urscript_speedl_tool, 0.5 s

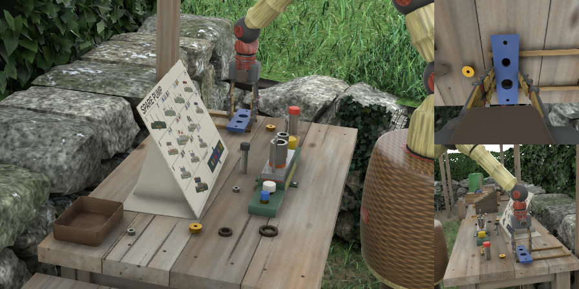R 115 772 2147, 0 100 1, -97 0 25, 55. Base. Camera 804, 2 38 93, 100 -5 0

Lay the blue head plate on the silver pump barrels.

speedl(in_tool([0.009, -0.004, -0.049, 0.00, 0.00, 0.07]), a=5)
rq_move(167)
set_base([0.000, 0.000, 0.000])
